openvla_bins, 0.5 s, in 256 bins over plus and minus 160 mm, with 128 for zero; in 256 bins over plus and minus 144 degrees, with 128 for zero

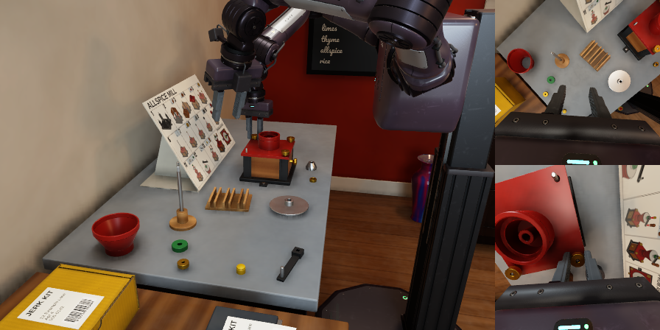R 24 -98 1344, 1 91 41, -93 -15 34, 23. L -46 -113 889, -19 78 60, 86 -17 49, 40. Base. Camera 553, -1 -92 -40

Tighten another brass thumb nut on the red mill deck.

128 128 128 129 165 145 0 128 128 128 128 128 128 93 128 128 128
